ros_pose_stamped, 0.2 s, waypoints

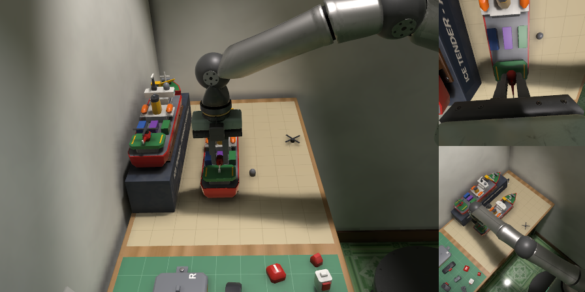R 714 91 110, 0 0 -100, -100 -1 0, 17. Camera 660 850 649, 6 -83 -55, -100 -3 -6
pose: {position: {x: 0.7142, y: 0.0907, z: 0.1102}, orientation: {x: 0.712, y: -0.702, z: 0.000, w: 0.002}}
gripper: {position: 0.0169}

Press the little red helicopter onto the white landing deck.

pose: {position: {x: 0.7155, y: 0.0923, z: 0.1015}, orientation: {x: 0.711, y: -0.703, z: 0.000, w: -0.001}}
gripper: {position: 0.0119}
